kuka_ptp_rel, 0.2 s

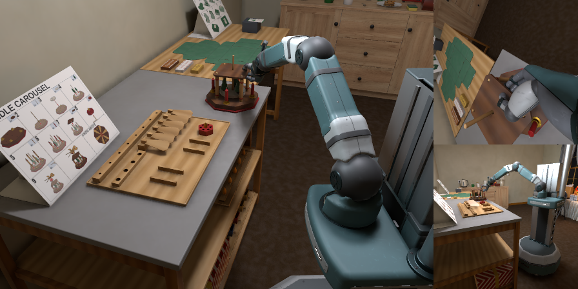R joints 77 47 71 11 129, 258 -781 903, 65 -73 -21, -57 -28 -77, 0, tips 22 39 107, 21 60 125, 5 49 119. Torso joints 474. Base. Camera 405 637 1486, -2 -83 -56, -100 2 -1

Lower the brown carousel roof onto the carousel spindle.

PTP_REL {A1 0.01, A2 0.21, A3 0.10, A4 -0.32, A5 -0.01}
